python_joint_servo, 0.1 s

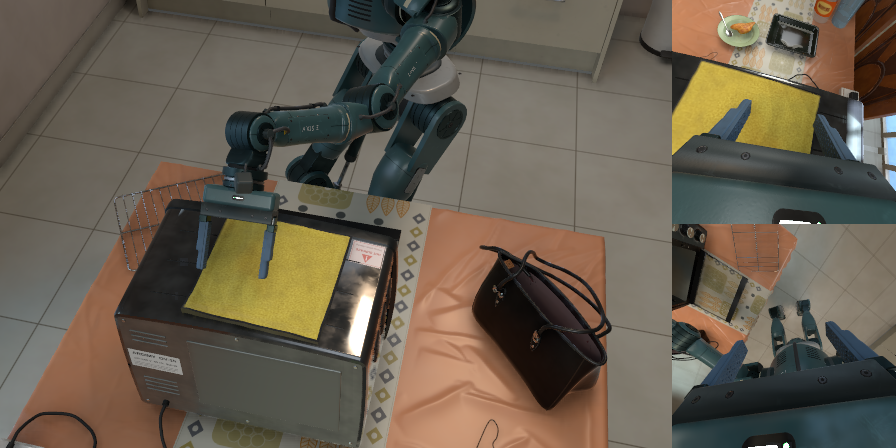R joints 154 0 -110 52 -28 115 -125, 352 2 1375, 0 0 -100, 0 -100 0, 110. L joints 82 31 -27 37 10 -79 33, 690 550 1109, 47 51 -72, 73 -68 0, 87. Torso joints 389. Camera 979 1274 2041, -37 -56 -74, -84 54 2
right.servo_j([2.679, 0.001, -1.919, 0.914, -0.482, 2.009, -2.176])
right.gripper.move(0.110)
left.servo_j([1.438, 0.541, -0.474, 0.653, 0.174, -1.370, 0.574])
left.gripper.move(0.087)
torso.move(0.389)

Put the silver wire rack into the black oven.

right.servo_j([2.680, 0.002, -1.919, 0.916, -0.482, 2.008, -2.176])
left.servo_j([1.437, 0.496, -0.461, 0.769, 0.178, -1.604, 0.642])
left.gripper.move(0.072)
